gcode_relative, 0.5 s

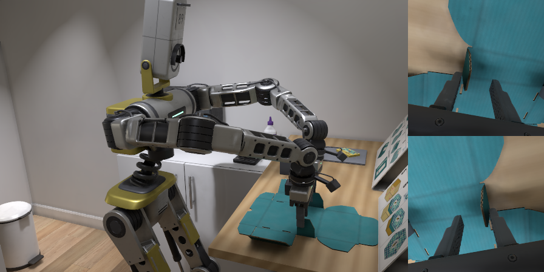R 546 -89 909, 0 15 -99, 1 -99 -15, 40. L 544 59 909, 0 -15 -99, 1 -99 15, 45. Base. Camera 715 -1044 1450, -42 86 -29, 90 43 -4

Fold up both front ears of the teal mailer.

T1 G91 G1 X-117.4 Y-33.8 Z-8.3 A-4.6 B-0.2 C0.0 S70.4
T2 G91 G1 X-118.4 Y29.9 Z-7.7 A4.4 B0.1 C0.1 S69.5
